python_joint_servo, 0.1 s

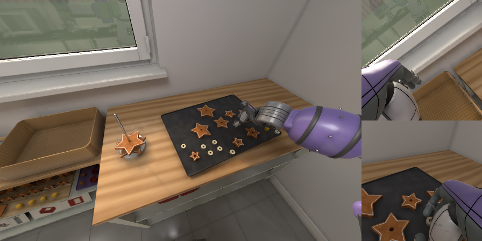R joints 58 73 -57 115 30 -60 106, 508 -329 79, 29 30 -91, 72 -70 0, 19, tips 16 23 106, 17 70 108, 6 44 74, -10 40 66. L joints 91 87 -41 105 80 -86 26, 441 447 345, 0 -1 -100, -99 -17 0, 96, tips 15 12 123, 21 -106 124, 4 -106 125, -13 -107 122. Torso joints 478. Base. Camera 142 -10 508, 68 -9 -73, -13 -99 0
right.servo_j([1.016, 1.268, -0.986, 2.010, 0.518, -1.045, 1.859])
right.gripper.move(0.019)
right.move_thumb(0.016, 0.023, 0.106)
right.move_index(0.017, 0.070, 0.108)
right.move_middle(0.006, 0.044, 0.074)
right.move_ring(-0.010, 0.040, 0.066)
left.servo_j([1.586, 1.511, -0.710, 1.833, 1.399, -1.505, 0.452])
left.gripper.move(0.096)
left.move_thumb(0.015, 0.012, 0.123)
left.move_index(0.021, -0.106, 0.124)
left.move_middle(0.004, -0.106, 0.125)
left.move_ring(-0.013, -0.107, 0.122)
torso.move(0.478)
base.move(0.000, 0.000, 0.000)

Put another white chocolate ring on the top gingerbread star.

right.servo_j([0.971, 1.288, -0.974, 1.942, 0.485, -1.030, 1.929])
right.move_index(0.017, 0.071, 0.108)
right.move_middle(0.005, 0.044, 0.074)
left.servo_j([1.586, 1.510, -0.710, 1.833, 1.398, -1.505, 0.452])
